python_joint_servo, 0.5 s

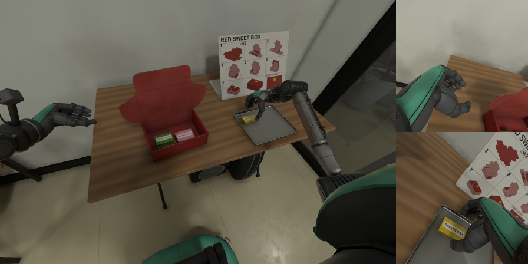R joints 23 37 10 84 43 -68 -13, 558 -465 763, 0 1 -100, 100 2 0, 64, tips 15 7 124, 21 86 125, 4 86 126, -12 87 121, -27 89 109. L joints 23 38 -15 110 44 -47 65, 591 162 873, 28 -76 -59, -93 -36 2, 36, tips 15 -21 124, 21 -72 125, 4 -72 125, -12 -73 122, -28 -75 109. Torso joints 204. Base. Head -20 41. Camera 152 -29 1246, 58 -25 -77, -33 -94 6
right.servo_j([0.399, 0.649, 0.175, 1.474, 0.745, -1.186, -0.235])
right.gripper.move(0.064)
right.move_thumb(0.015, 0.007, 0.124)
right.move_index(0.021, 0.086, 0.125)
right.move_middle(0.004, 0.086, 0.126)
right.move_ring(-0.012, 0.087, 0.121)
right.move_little(-0.027, 0.089, 0.109)
left.servo_j([0.393, 0.666, -0.256, 1.918, 0.771, -0.828, 1.133])
left.gripper.move(0.036)
left.move_thumb(0.015, -0.021, 0.124)
left.move_index(0.021, -0.072, 0.125)
left.move_middle(0.004, -0.072, 0.125)
left.move_ring(-0.012, -0.073, 0.122)
left.move_little(-0.028, -0.075, 0.109)
torso.move(0.204)
base.move(0.000, 0.000, 0.000)
head.move(-0.341, 0.722)

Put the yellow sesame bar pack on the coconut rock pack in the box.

right.servo_j([0.386, 0.634, 0.165, 1.455, 0.732, -1.146, -0.246])
right.gripper.move(0.063)
right.move_thumb(0.015, 0.009, 0.124)
right.move_index(0.021, 0.084, 0.125)
right.move_middle(0.004, 0.085, 0.126)
right.move_ring(-0.012, 0.085, 0.121)
right.move_little(-0.027, 0.088, 0.109)
left.move_thumb(0.015, -0.022, 0.124)
left.move_index(0.021, -0.072, 0.126)
